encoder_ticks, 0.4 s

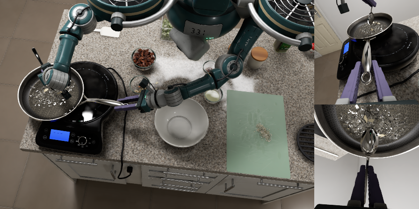R joints 77 63 -91 58 -125 107 -48, 242 -564 198, -52 -52 -68, 68 -73 4, 6. L joints 57 -16 -78 47 -83 35 -67, 332 -268 157, 1 -86 -51, -97 11 -20, 25. Torso joints 724. Camera 790 -113 1159, -43 -1 -90, -11 99 4
2926,2765,1015,2709,631,3268,1498,6,2696,1871,1158,2587,1105,2444,1285,25,724

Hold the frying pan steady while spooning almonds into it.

2935,2910,1071,2852,714,3214,1499,0,2694,1873,1155,2590,1100,2432,1300,0,724
